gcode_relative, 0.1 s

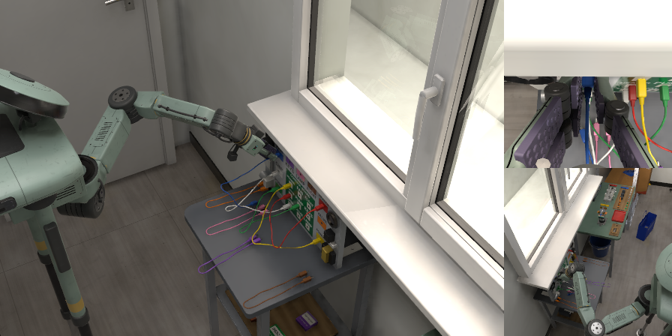R 817 -83 970, 64 -5 -77, -8 -100 0, 11. Base. Camera -63 -1390 2361, 39 63 -68, 84 -54 -1

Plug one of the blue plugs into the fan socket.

G91 G1 X-2.1 Y0.3 Z0.5 A0.0 B0.0 C0.0 S0.0
